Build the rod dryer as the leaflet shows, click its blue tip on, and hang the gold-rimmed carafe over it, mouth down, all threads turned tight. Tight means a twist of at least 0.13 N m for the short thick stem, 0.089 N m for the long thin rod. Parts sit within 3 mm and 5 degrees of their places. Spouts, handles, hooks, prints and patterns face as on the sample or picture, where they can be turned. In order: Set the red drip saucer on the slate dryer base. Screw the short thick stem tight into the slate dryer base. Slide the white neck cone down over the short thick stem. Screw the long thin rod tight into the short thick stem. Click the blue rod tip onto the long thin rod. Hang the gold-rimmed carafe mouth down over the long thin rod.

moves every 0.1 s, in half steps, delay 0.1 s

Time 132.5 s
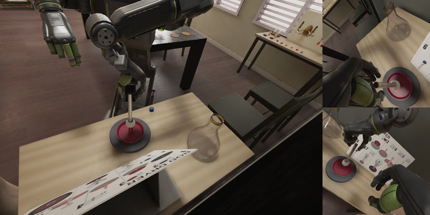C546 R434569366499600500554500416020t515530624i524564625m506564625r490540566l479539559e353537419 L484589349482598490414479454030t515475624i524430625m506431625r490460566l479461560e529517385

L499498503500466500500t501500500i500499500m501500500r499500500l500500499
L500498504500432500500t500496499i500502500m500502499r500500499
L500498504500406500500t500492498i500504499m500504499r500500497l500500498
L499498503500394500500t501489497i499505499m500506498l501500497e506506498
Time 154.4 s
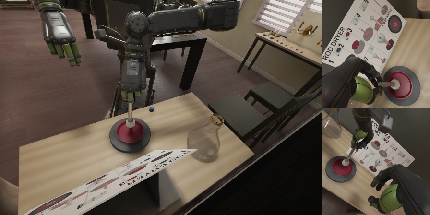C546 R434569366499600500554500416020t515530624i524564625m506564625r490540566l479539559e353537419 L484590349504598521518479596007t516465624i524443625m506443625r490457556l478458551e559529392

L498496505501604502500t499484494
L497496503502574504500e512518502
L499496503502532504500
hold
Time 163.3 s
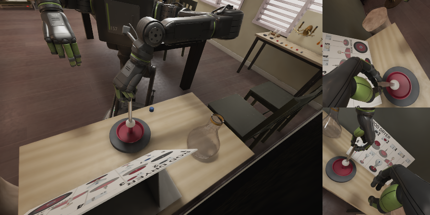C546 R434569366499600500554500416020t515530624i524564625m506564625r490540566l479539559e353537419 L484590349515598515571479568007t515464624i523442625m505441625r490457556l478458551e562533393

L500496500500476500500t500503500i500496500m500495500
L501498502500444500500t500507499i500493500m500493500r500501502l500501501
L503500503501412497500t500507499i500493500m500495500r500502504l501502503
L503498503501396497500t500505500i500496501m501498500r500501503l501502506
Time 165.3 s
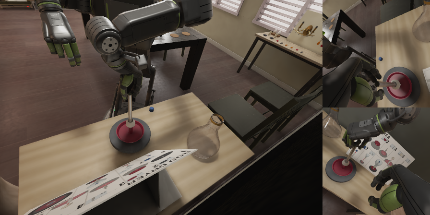C546 R434569366499600500554500416020t515530624i524564625m506564625r490540566l479539559e353537419 L483589349493598481464479409023t515472624i524434626m506435625r490460566l478461560e531524383

L499498503500390500500
L499496503500390500500
L498498501500392500500
L498498501500392500500
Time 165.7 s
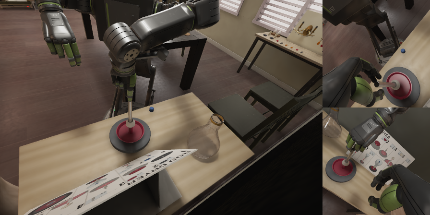C546 R434569366499600500554500416020t515530624i524564625m506564625r490540566l479539559e353537419 L484589349509598481542479412023t515472624i524434626m506435625r490460566l478461560e540524385

L498498501500392500500
L498498501500390500500
L500498500499390498500
L500498500500392500500
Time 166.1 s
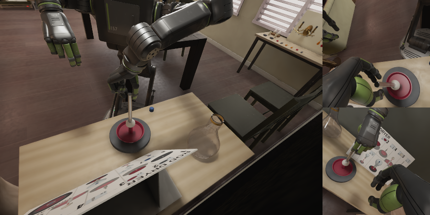C546 R434569366499600500554500416020t515530624i524564625m506564625r490540566l479539559e353537419 L484589349520598494593479470023t515472624i524434626m506435625r490460566l478461560e550518392

L500498500498396501500t500496500i500506499m500505500
L500498500500420500500
L500496500500452500500t500496500i500506500m500505500
Lt500497500i500504500m500505500
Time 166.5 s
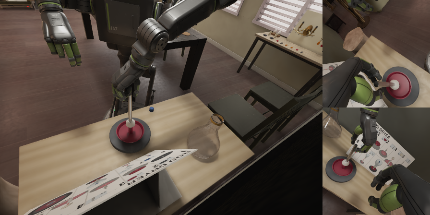C546 R434569367499600500554500416020t515530624i524564625m506564625r490540566l479539559e353537419 L484589349520598507593479530016t515469624i524439625m506438625r490460566l478461560e551510397

Lt500497500i500504500m500505500
L501498502500502500500t500497500m500501500
Lt500501500i500501500m500501499
Lt501494498i499503499m499504498r500499499l501500499
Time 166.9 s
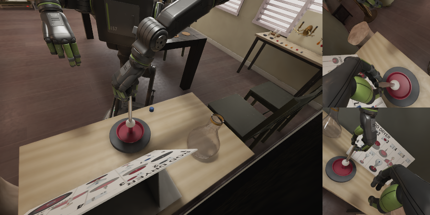C546 R434569366499600500554500416020t515530624i524564625m506564625r490540566l479539559e353537419 L484589349519598509590479537010t515467624i524442626m507441626r490460566l478461560e550508398

Lt501487496i498506498m499508497r500500497l501500497
L502498504500506500500
L500498504500540500500i499507498m500508497r500500497l501500497e514540481
L498498505500580500500r500500497l501500498
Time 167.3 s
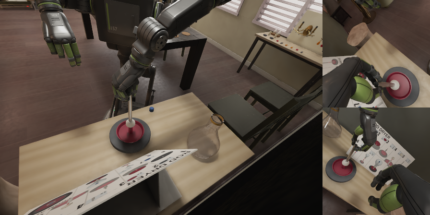C546 R434569367499600500554500416020t515530624i524564625m506564625r490540566l479539559e353537419 L484589349520598506594479526008t515465624i523443625m506442626r490460563l479461557e551512396

L500498504500600500500r500500497l500500498
L501498506500606500500t501487495i499506497m500508496r500500497l500500498
L501498506500606500500t500486495i498507497r500500497l500500498
L502496506500606500500m499509496r500499497l500499498
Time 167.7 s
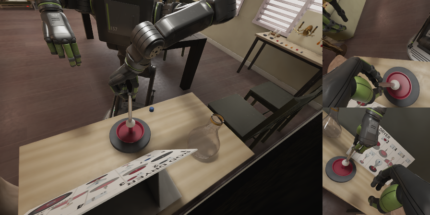C546 R434569366499600500554500416020t515530624i524564625m506564625r490540566l479539559e353537419 L484589349519598490586479453007t516465624i524443625m506442626r490460560l479460554e548523389

L502496506500606500500l500499498
L502496504500606500500t500485495i499508497m499510495r500499498l500499498
L502496504500606500500t500483494m500510495r500499499e446508480
L502496504500606500500i498509497r500499499l500499499
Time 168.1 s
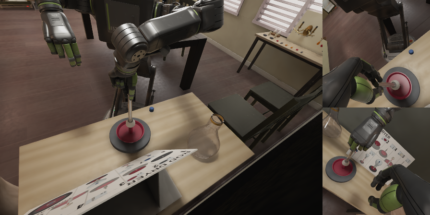C546 R434569366499600500554500416020t515530624i524564625m506564625r490540566l479539559e353537419 L484589349506598480527479406007t516465624i524444625m505443625r490459557l478459552e538527384

L501496502500606500500i498508497r500499499e455496491
L503496501499606498500r499499499
L503496501497604499500
L503496501498604501500
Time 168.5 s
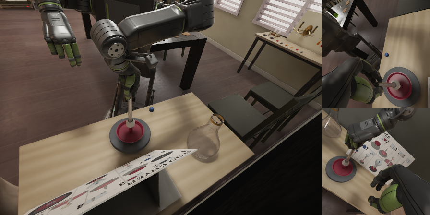C546 R434569366499600500554500416020t515530624i524564625m506564625r490540566l479539559e353537419 L484589349490598482453479414007t516465624i524444625m506443626r490458556l478458551e532526382

L503496501498606501500e493486503
L502496499497606499500
L502496499497606499500
L502496499500606500500t497486495i498508497r500499499
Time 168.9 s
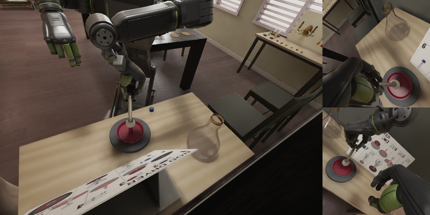C546 R434569367499600500554500416020t515530624i524564625m506564625r490540566l479539559e353537419 L484589349480598494406479473006t518464624i524443625m506444625r490458556l478458551e533524383

L501498502500500500500t494490497i499507498m500507497
Lt493489496m500505497
Lt493488496r500499500
Li499506498
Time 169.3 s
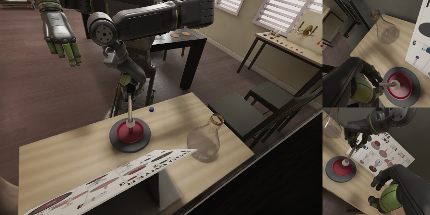C546 R434569366499600500554500416020t515530624i524564625m506564625r490540566l479539559e353537419 L484589349480598494406479473007t517465624i524443625m506444625r490457556l478458551e533525383

hold
Lt495489496
Lt497495498i499503499m500503499
Lt500501500i500499500m500499500
Lt500502500i500497500m500497500
Lt500504500i500496500m500495500
Lt499506500i500493500m500493500r500502502l500501502
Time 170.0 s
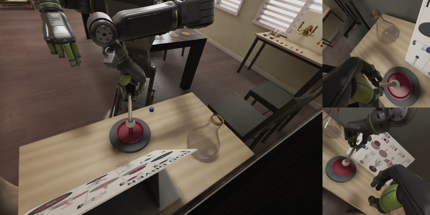C546 R434569366499600500554500416020t515530624i524564625m506564625r490540566l479539559e353537419 L484589349480598494406479473012t517468624i524440625m506441625r490457556l478458551e533525383

Lt499503500i499494500r500503504l501502503
Lt498501500i499497500r500502507l501502505
Lt499501500i500499500m500498500
L502498504495502498500t499501500i500499500m501498500r500500503e495486504
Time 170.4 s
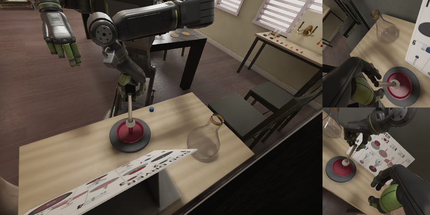C546 R434569366499600500554500416020t515530624i524564625m506564625r490540566l479539559e353537419 L484589349480598494406479473021t516471624i524435625m506436625r490460562l479461556e533525383

L502498504489504496500r500500502l500500502e491472508
L500498504482506493500r500500502
L499500507476510491500r500500502l500500502
L499502507472512490500r500500502e491480508
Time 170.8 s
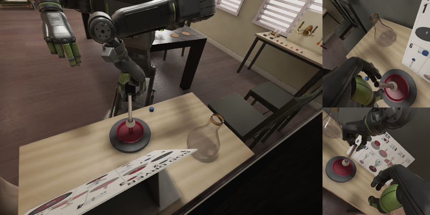C546 R434569367499600500554500416020t515530624i524564625m506564625r490540566l479539559e353537419 L484590350484597483404481480023t515472624i524434625m507434625r490460565l478461558e532520385

L501500506471512488500l501500501
L501500506471510488500l501500501
L501500506471510488500
L501502506471510488500
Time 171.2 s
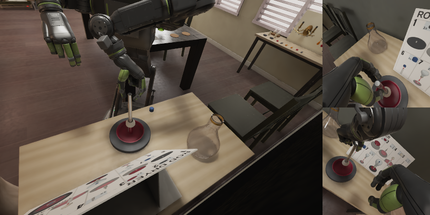C546 R434569367499600500554500416020t515530624i524564625m506564625r490540566l479539559e353537419 L484590350490592463401486492023t515472624i524434625m507434625r490460566l479461559e529516386

L501502506471512488500
L501502506471512488500
L501502506471510488500
L501502506474508490500
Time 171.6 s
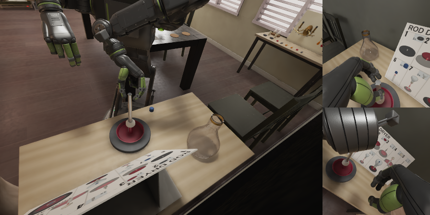C546 R434569366499600500554500416020t515530624i524564625m506564625r490540566l479539559e353537419 L483590350493584447400493502023t515472624i524434625m507434625r490460566l479461559e526514387

L500500504479508492500
L502500504486506493500
hold
hold
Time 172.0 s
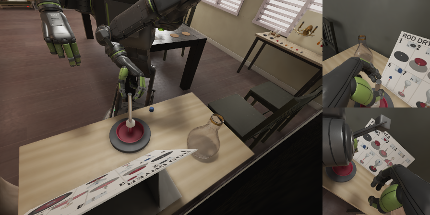C546 R434569366499600500554500416020t515530624i524564625m506564625r490540566l479539559e353537419 L483591350495577436400500507023t515472624i524434625m507434625r490460566l479461559e521513387

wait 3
L503500503
hold
L503500501
hold
